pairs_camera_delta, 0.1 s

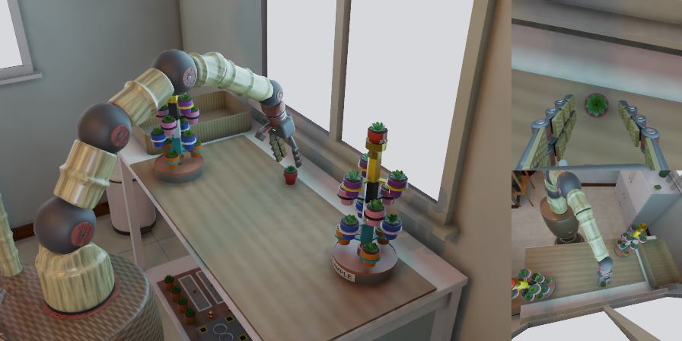R 113 -42 1828, 26 69 67, 69 36 -63, 66. Base. Camera 992, -2 -87 -50

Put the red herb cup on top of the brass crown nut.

position x=+0 y=+8 z=+5 | base forward=+0 left=+0 turn_left=+0.0
